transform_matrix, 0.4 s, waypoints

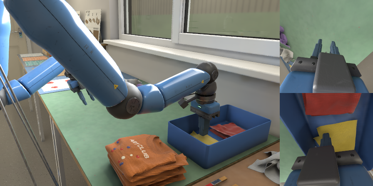R 631 -198 816, 8 0 -100, -3 -100 0, 0. L 363 271 846, 34 0 -94, -94 -1 -34, 30. Base. Camera 41 -688 1209, 51 80 -32, 84 -54 0
right matrix: 0.996 -0.034 0.079 0.631 -0.033 -0.999 -0.004 -0.198 0.079 0.002 -0.997 0.816; gripper: 0.000
left matrix: 0.006 -0.939 0.344 0.363 -1.000 -0.005 0.002 0.271 0.000 -0.344 -0.939 0.846; gripper: 0.030
base: 0.000 0.000 0.000

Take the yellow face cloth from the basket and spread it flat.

right matrix: 0.987 -0.048 0.155 0.656 -0.048 -0.999 -0.005 -0.192 0.155 -0.003 -0.988 0.818
